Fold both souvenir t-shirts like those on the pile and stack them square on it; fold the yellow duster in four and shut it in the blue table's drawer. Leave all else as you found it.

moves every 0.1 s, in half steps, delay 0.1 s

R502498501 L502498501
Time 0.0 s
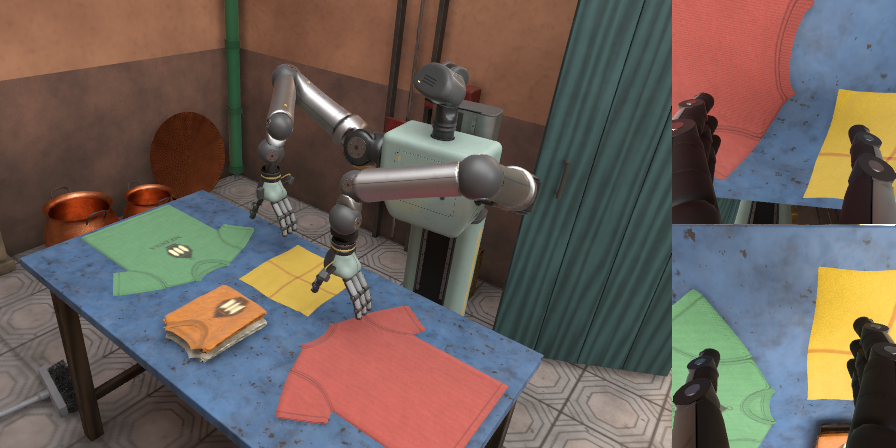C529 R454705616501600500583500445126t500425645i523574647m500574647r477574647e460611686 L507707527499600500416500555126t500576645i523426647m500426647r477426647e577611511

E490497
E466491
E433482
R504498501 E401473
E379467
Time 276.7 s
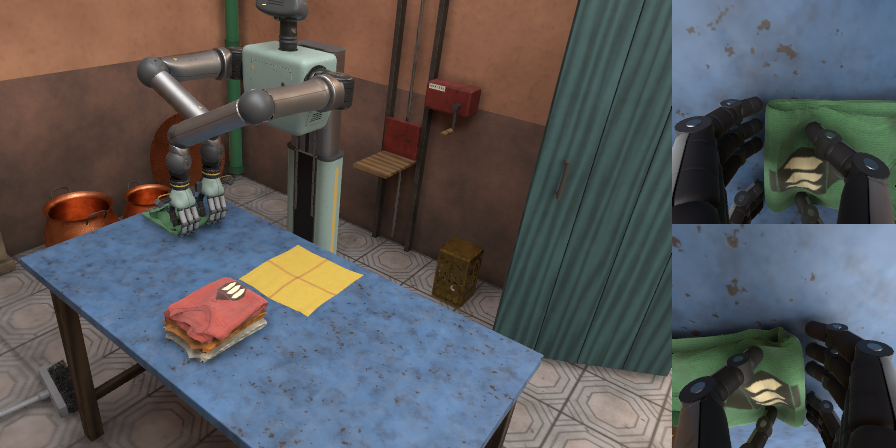C529 R397724654491599491577502436042t500470644i523529646m500529647r477529646e349613692 L378723632495600500423496564041t500530644i523471646m500471647r477471646e444613617

Rt500499501
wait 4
Lt500501502
hold
Rm500499500r500499500 Lt500500501i500501500m500501500r500501500
R499506503t500503500i500496500m500496500r500496500 Lt500497500i500504500m500505500r500504500
Rt500504500m500495500e496500505 L501508502t500494500i500505500r500505500
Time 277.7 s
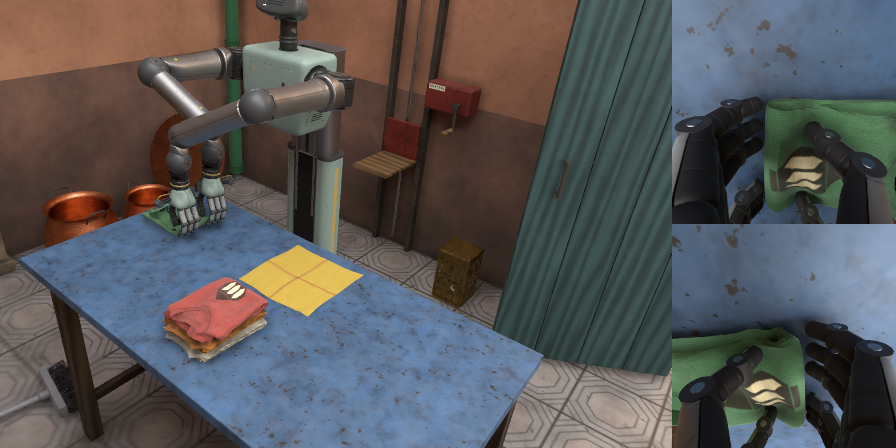C529 R397724654490599491577502436042t500470644i523529646m500529647r477528646e350613692 L378722632494600500423495564041t500530645i523471646m500471647r477472646e445613616

R499506506i500496500m500495500r500496500 L501508504i500505500m500505500r500505500e488502510
R499504506t500504500i500496500m500495500r500496500 L502506503t500495500i500505500m500505500r500505500
Rt500503501i500496500m500495500r500496500 L501508502t500495500i500505500m500505500r500505500
R499504503t500503501i500496500m500495500r500496500 L501508504t500495500i500505500m500505500r500505500
R498506504t500503501i500496500m500495500r500496500 Lt500496500i500505500m500505500r500505500
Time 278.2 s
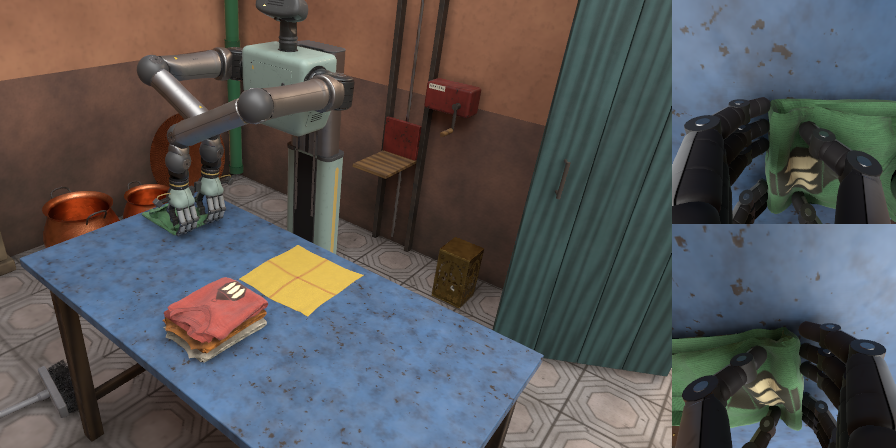C529 R396724654490599491577502436030t500474644i523522646m500521647r477522646e350612692 L377722633494600500423496564027t500524645i523479646m500479647r477479646e444613617

R498506504t500504500i500496500m500495500r500496500 L501506502t500496500i500505500m500505500r500505500
R498506504t500504500i500496500m500495500r500496500 L501506502t500496500i500505500m500505500r500505500
R498506504i500496500m500495500r500495500 L501508502t500501500i500505500m500506500r500505500
Rt500504501i500496500m500495500 L501506502i500505500m500506500r500505500
R498506504i500496500m500495500r500495500 L501506502i500505500m500506500r500505500
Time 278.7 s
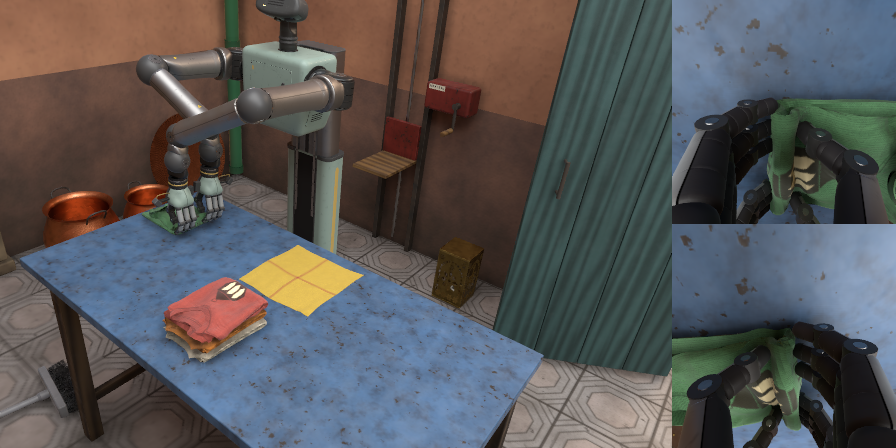C529 R395724655490599491577502436020t500478644i523517646m500515647r477517646e349612693 L376723633495600500423496564017t500521644i523486647m500486647r477485647e443613618

Rt500499500i500496500m500494499r500495500 L499506503t500502501i500505500m500506500r500505500
R498506504t500498500i500496500m500494499r500495500 L499506506i500505500m500507499r500506500
Ri500496500m500494499r500495500 Li500505500m500507499r500506500
Ri500496500m500495500r500495500 Li500506500m500507499r500506500
Ri500496500m500495500r500495500 Li500506499m500507499r500507499
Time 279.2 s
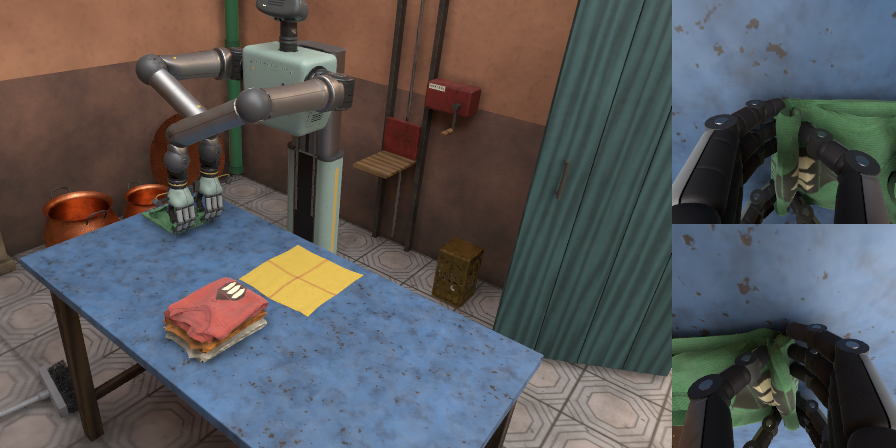C529 R395724655491599491577501436014t500478644i523511646m500510647r477510647e348612694 L376723633495600500423496564012t500521644i523492647m500492648r477492647e442613619

Ri500496500m500494499r500495500 Li500506499m500507499r500507499
Ri500496500m500493499r500494500 Lt500499500i500502499m500503498r500503498
Ri500495500m500493499r500494500 Lt500494499i500504498m500505497r500504498
Rt500498501i500495500m500493499r500494499 Lt500489497i500506497m500508496r500506497
Ri500495500 Lt500488496i500506497r500507497
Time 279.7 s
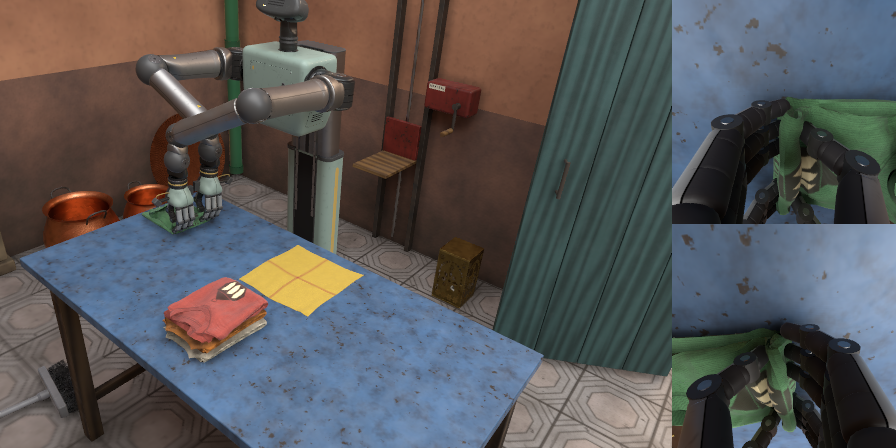C529 R395724655491599491577501436012t500477644i523505647m500506648r477505648e348612694 L376723634495600500423496564008t500521644i523497646m500495647r477496647e442613619

Rt500500501i500499500m500496499r500497499
R499506506t500506499i500498498m500494497r500495498 Lm500508497
Rt500511497i500496497m500492496r500493497
Rt500513496i500494497m500490495r500492496
Ri500496498m500491496
hold
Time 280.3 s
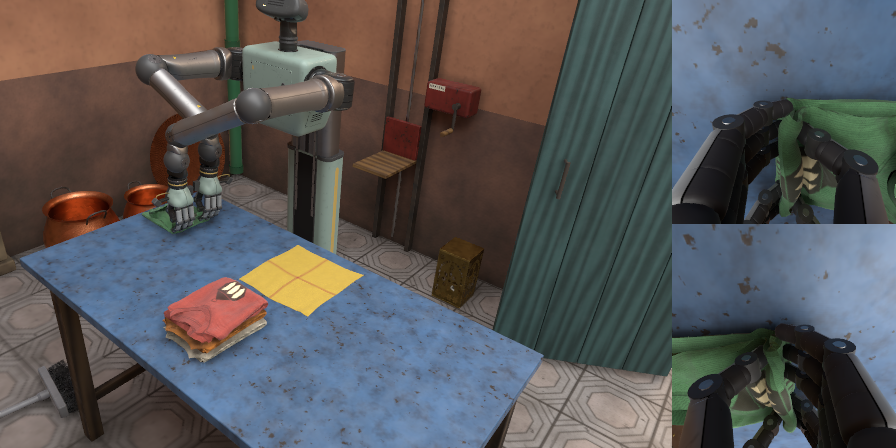C529 R395724655491599491577501436008t500479644i523501645m500504647r477501646e348612694 L376723634495600500423496564006t500519643i523499645m500495647r477498646e442613619

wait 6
R502498503 L501498502500500500500
R501490502503502501500 L501490502501500502500
R501484502 L500482500502500503500
R503478501501500502500r500494498 L502476499502500503500
R503476501502500503500 L504474499502500503500
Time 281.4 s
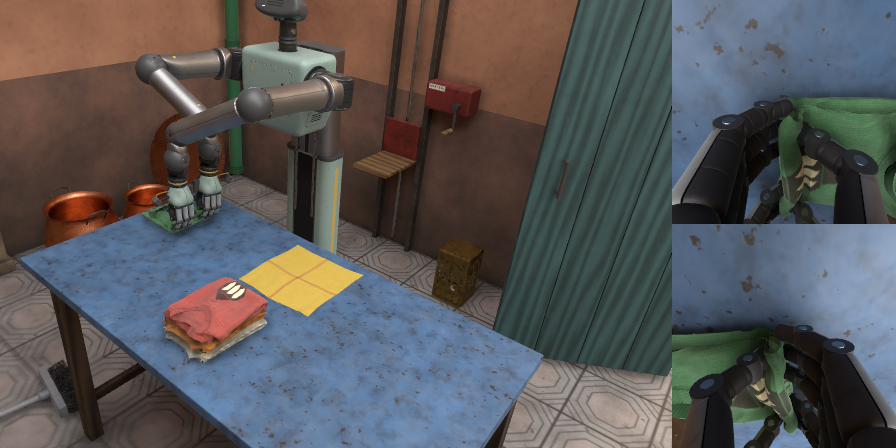C529 R395722655490599492577503436006t500480644i523500644m500504647r477500646e348611694 L376721634494600501423495564006t500519643i523499645m500496647r477499645e443612618

R504474502i500497500 L503474501
R503474501502500503500m500491497 L502474499502500503500
R500472500503500505500i500497499 L502472499502500503500
R502472499503502505500t500510497 L503470498503500505500
R502470499503502505500m500491496 L503470498505500504500
